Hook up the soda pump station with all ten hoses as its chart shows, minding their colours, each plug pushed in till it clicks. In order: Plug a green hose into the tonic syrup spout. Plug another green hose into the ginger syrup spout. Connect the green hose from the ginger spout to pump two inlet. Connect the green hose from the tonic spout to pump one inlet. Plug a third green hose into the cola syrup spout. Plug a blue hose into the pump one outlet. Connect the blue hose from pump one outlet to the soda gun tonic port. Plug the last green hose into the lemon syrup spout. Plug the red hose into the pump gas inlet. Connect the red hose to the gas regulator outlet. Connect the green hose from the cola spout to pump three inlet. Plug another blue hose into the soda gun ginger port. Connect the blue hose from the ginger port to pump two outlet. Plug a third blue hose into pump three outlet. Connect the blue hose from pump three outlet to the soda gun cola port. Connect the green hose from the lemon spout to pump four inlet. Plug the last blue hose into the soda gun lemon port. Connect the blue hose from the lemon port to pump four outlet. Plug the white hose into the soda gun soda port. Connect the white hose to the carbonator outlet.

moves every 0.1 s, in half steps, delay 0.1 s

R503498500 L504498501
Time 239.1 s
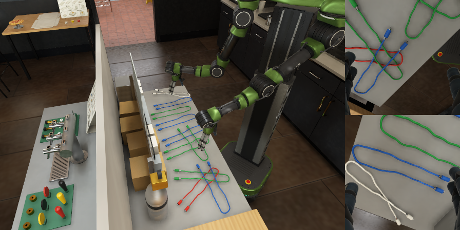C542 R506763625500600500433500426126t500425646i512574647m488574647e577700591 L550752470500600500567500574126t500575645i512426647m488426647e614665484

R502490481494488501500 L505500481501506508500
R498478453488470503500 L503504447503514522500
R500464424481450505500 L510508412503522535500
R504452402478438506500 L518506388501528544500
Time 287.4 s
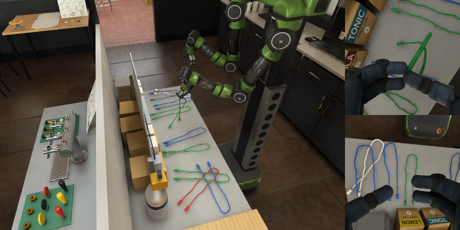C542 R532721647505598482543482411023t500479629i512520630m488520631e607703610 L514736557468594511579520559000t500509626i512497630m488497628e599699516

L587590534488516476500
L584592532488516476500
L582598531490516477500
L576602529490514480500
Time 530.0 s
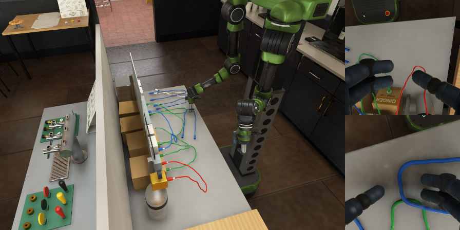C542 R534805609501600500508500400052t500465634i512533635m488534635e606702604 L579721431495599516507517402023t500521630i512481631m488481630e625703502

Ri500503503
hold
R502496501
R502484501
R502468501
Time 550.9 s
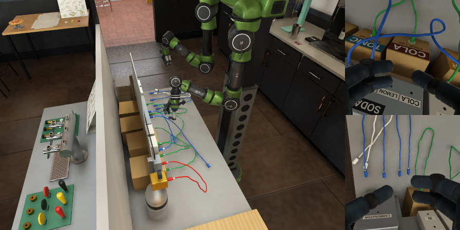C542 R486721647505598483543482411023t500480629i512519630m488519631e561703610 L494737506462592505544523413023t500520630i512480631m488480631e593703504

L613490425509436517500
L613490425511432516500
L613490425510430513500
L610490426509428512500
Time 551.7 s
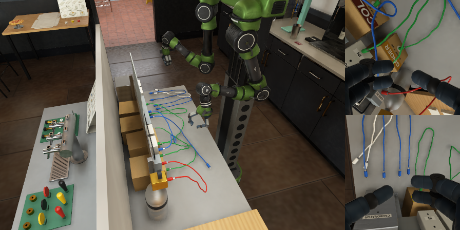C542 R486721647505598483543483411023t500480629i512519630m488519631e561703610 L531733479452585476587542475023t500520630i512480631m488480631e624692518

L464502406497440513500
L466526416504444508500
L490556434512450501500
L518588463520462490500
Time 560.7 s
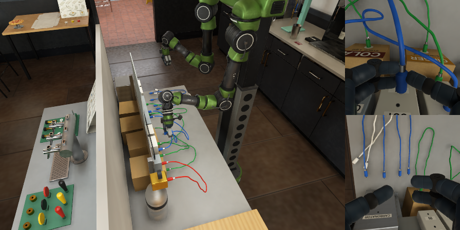C542 R486721647505598483543483411023t500480629i512519630m488519631e561703609 L487745475496600499521500402007t500512627i512489629m488487630e570703505

L465518490
L478506493500502503500
hold
hold
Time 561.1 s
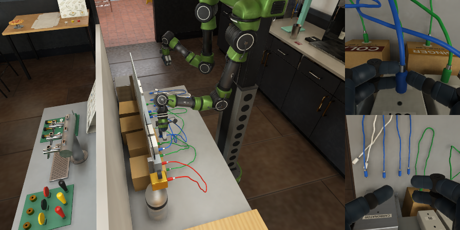C542 R486722647505598483543482411023t500480629i512519630m488519631e561703609 L482747474495600499520500402007t500512627i512489629m488487630e566702504

hold
L493500500499500504500
L482502497498500506500
L478502496498500506500
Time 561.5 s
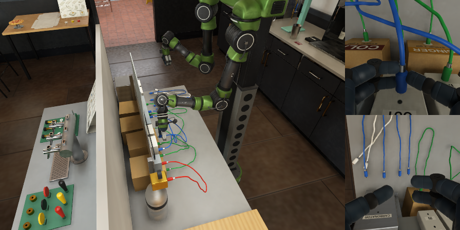C542 R486721647505598483543483411023t500480629i512519630m488519631e561703609 L480747474493600499519500402007t500512627i512489629m488487630e565702504

L482502497499500504500
L482500497
L485498496
L490498497
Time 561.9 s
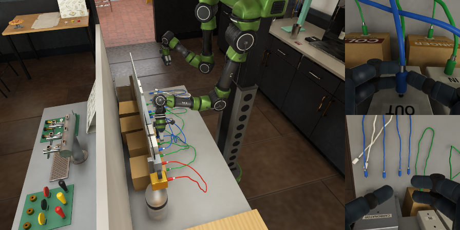C542 R486721647505598483543483411023t500480629i512519630m488519631e561703610 L477748473492600498519500402007t500512627i512489629m488487630e563702503

hold
L498498499
hold
hold
L507498500
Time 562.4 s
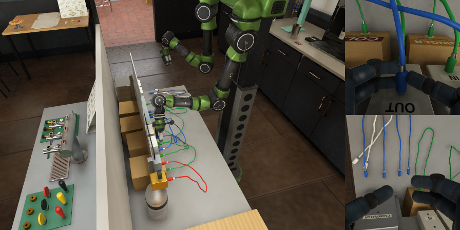C542 R486721647505598483543483411023t500480629i512519630m488519631e561703610 L476748473492600498520500402007t500512627i512489629m488487630e562702503

L518498503
L528498506
L532498507
L526498505
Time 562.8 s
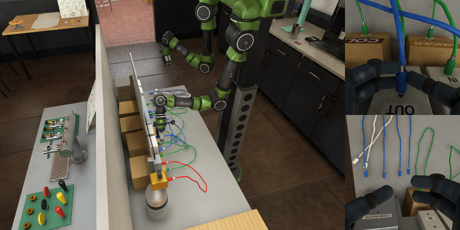C542 R486722647505598483543482411023t500480629i512519630m488519631e561703610 L479747474492600498519500402007t500512627i512489629m488487630e566702504

hold
hold
hold
hold
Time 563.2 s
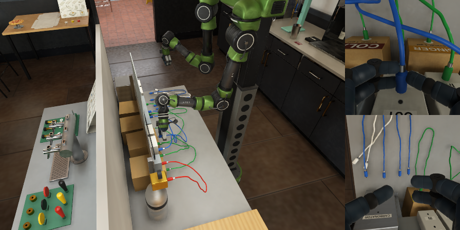C542 R486721647505598483543483411023t500480629i512519630m488519631e561703610 L481747474492600498519500402007t500512627i512489629m488487630e567702504

hold
hold
L494498498501502498500
L485498496
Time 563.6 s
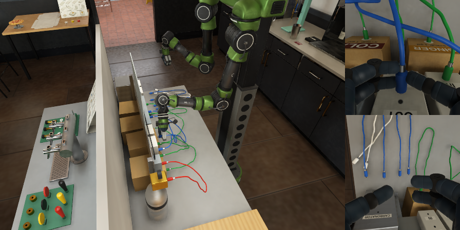C542 R486721647505598483543483411023t500480629i512519630m488519631e561703610 L481747474492600498519500402007t500512627i512489629m488487630e567702504

L481496495
L484498495500500497500
L485498496
L485498496500500500500
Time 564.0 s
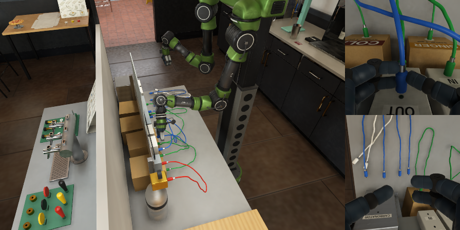C542 R486722647505598483543483411023t500480629i512519630m488519631e561703610 L478747473493600499519500402007t500512627i512489629m488487630e563702503

L490498497
hold
L498498499
hold
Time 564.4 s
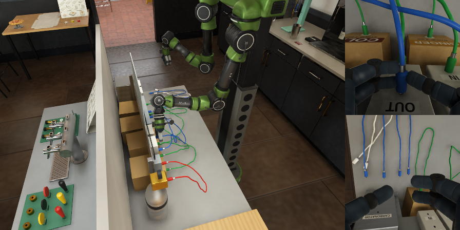C542 R486721647505598483543483411023t500480629i512519630m488519631e561703609 L476747473493600499519500402007t500512627i512489629m488487630e562701503

hold
L490496497
L482496497
L475494493
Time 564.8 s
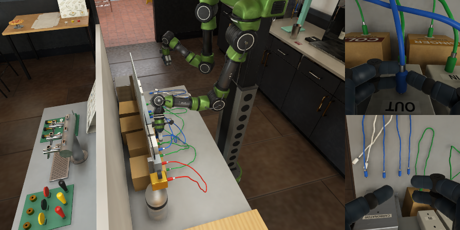C542 R486721647505598483543483411023t500480629i512519630m488519631e561703610 L476747473493600499519500402007t500512627i512489629m488487630e561701503

L470494492
hold
hold
hold
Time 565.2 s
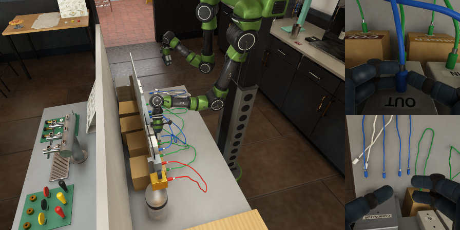C542 R486721647505598483543483411023t500480629i512519630m488519631e561703610 L474747472494600499519500402007t500512627i512488629m488486630e559701503

hold
hold
hold
hold
hold
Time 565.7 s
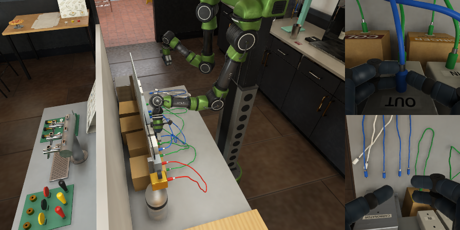C542 R487721647505598483543483411023t500480629i512519630m488519631e561703610 L474747472493600499519500402007t500512627i512488629m488486630e559701503

R490532487502502501500 L490496497
R482564474503502502500 L497498498t500485490
R475596460505502504500 L498498499t500490493i500508495m500511494
R473608456506504505500 Lt500500499i500499499m500502498
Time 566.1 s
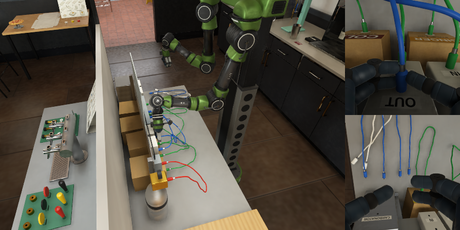C542 R485726645504599483542483411023t500480629i512519630m488519631e563703609 L474747472493600499519500402007t500512627i512489629m488486630e559701503

R474616452506504505500 Lt500507503i500493501m500495500
R475618453506504505500 Lt500508503i500492501m500494500
R474618452505504506500 Lt500508503i500493501m500494500
R475618453507506508500 L503500500t500504501m500497501
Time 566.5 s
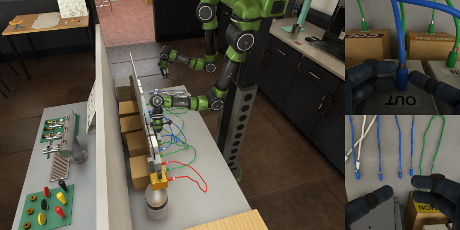C542 R479749636501599488541488409023t500480629i512519630m488519631e570702610 L473747472493600499518500402020t500519629i512482630m488482630e559701503

R475618453507506508500 Lt500501500i500499500
R477618455507504508500 L504496501t500499500i500501500m500501500
R474616455505504506500 L503480500
R474616455506504505500 L507464500
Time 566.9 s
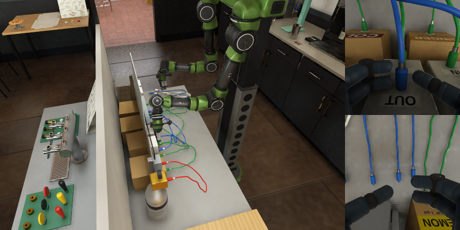C542 R475771628497600492538493408023t500480629i512519630m488519631e567702613 L474747472493600499519500402023t500521630i512480630m488480631e559701503

R474616452506504505500 L532448507
R472612451506504505500 L564444509
R472594448505504506500 L594448496503502500500
R475568450504504505500 L608456477506504499500
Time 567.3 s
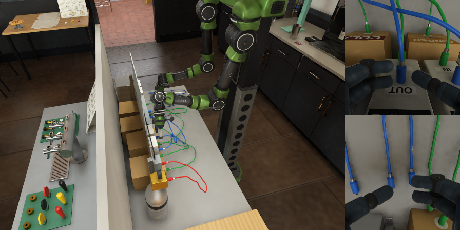C542 R470790620495600496536498407023t500480629i512519630m488519631e560703614 L478739473493600499519500402022t500520630i512481630m488481631e563702503

R484538465 L613462455508506499500
L612468443510508497500
L610470436511508499500
L610470436510508497500
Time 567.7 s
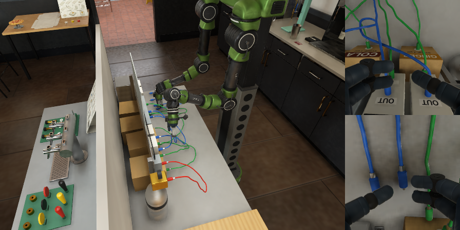C542 R466799614493600497535500406023t500480629i512519630m488519631e552703613 L500731466493600505515506401022t500520630i512481630m488481631e581703506

L608470435508508499500
L608470435508508499500
R500500500 L608470435508508499500
L607470436510508497500
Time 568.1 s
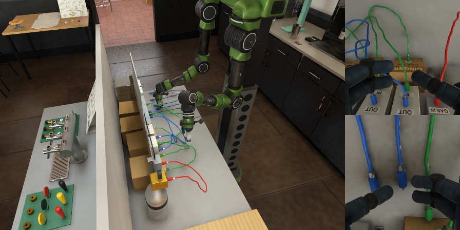C542 R466799614493600497535500406023t500480629i512519630m488519631e552703613 L517727456493599511510511401022t500520630i512481630m488481631e586703510

L597474443508508496500
L579478453507506498500
L550486471
L524492488501502498500
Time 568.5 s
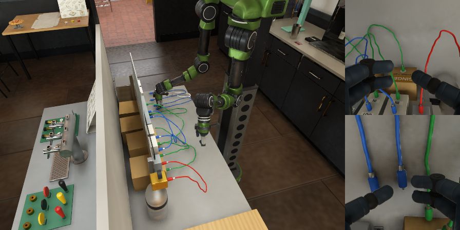C542 R466799613493600497535500406023t500480629i512519630m488519631e551703613 L536722445495598517505518402022t500520630i512481630m488481631e586703512

hold
hold
hold
hold
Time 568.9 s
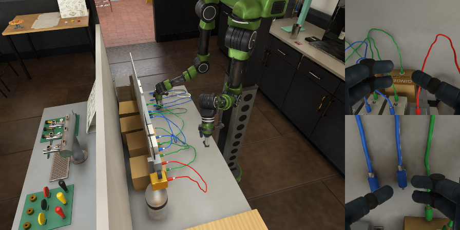C542 R466799613493600497535500406023t500480629i512519630m488519631e551703613 L538721444496598518505518402022t500520630i512481630m488481631e586703512

hold
R503498502 L502500501
hold
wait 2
R503518502
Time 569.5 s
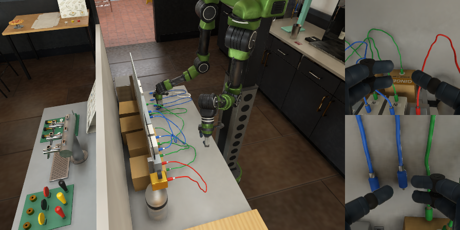C542 R466799614493600497535500406023t500480629i512519630m488519631e552703613 L538721444496598518505518402022t500520630i512481630m488481631e586703512

R503534502
R503542502
R503538502
R504534501
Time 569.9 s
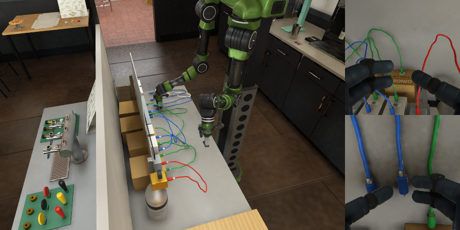C542 R466804614493600497535500406023t500480629i512519630m488519631e549703612 L538721444496598518505518402022t500520630i512481630m488481631e586703512

R503526500
R503516500
hold
hold
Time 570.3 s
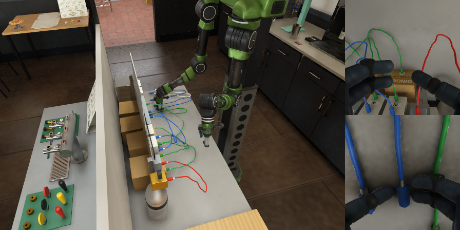C542 R467809614493600497535500406022t500480629i512519630m488519631e546703612 L538721444496598518505518402022t500520630i512481630m488481631e586703512

Rt500503501i500496501m500496500
Rt500504501m500495500
Ri500495500m500495500
Rt500504501i500495500m500495500
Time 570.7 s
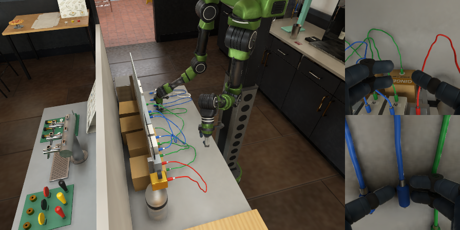C542 R467809614493600498535500406016t500483629i512516631m488516631e546703612 L538721444496598518505518402022t500520630i512481630m488481631e586703512

Rt500504501i500495500m500495500
Rt500499501i500495500m500500499
Rt500498500i500495500
Rt500507496i500495497m500493496
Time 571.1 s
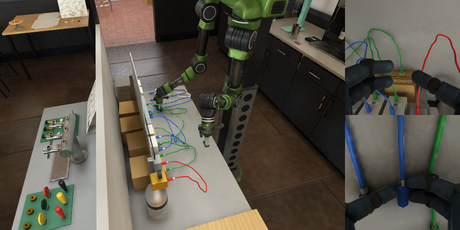C542 R467809614493600497535500406011t500485629i512513631m488514632e546703612 L538721444496598518505518402022t500520630i512481630m488481631e586703512

Rt500515491i500490494m500487494
Rt500520486i500486491m500483491
Rt500518487
Rt500517488
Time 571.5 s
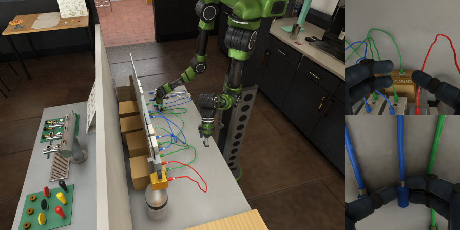C542 R467809614493600497535500406008t500488627i512511630m488513630e546703612 L538721444496598518505518402022t500520630i512481630m488481631e586703512

hold
hold
R503492502
R503482502
R506468502
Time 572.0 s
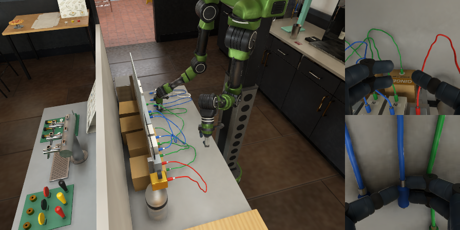C542 R467809614493600497535499406008t500488627i512511630m488513630e546703612 L538721444496598518505518402022t500520630i512481630m488481631e586703512

R511454499
R532430494
R551408489
R564394486
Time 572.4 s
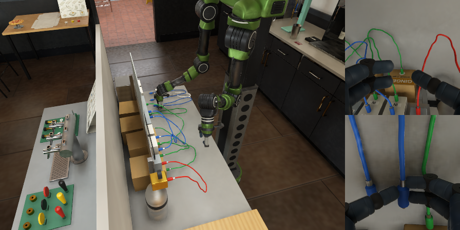C542 R470799613493600497534500406008t500488627i512511630m488513630e558703614 L538721444496598518505518402022t500520630i512481630m488481631e586703512

R568388484
R569390482
R571392479
R575396475501502498500
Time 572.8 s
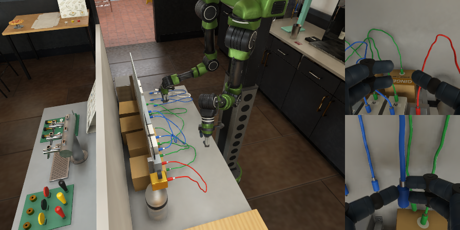C542 R482779611492600498534500406008t500488627i512511630m488513630e574701619 L538721444496598518505518402022t500520630i512481630m488481631e586703512

R576398470
R578400464
R579402460
R581404457
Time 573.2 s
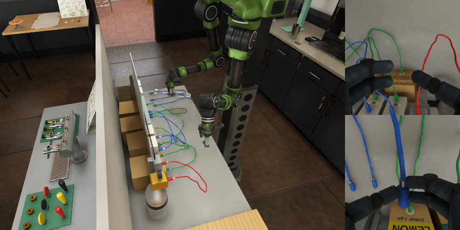C542 R495761605492600498534501406007t500488627i512511630m488513630e583697629 L538721444496598518505518402022t500520630i512481630m488481631e586703512

R578406454
R569404450496496502500
R553404445492492507500
R512410439490488513500
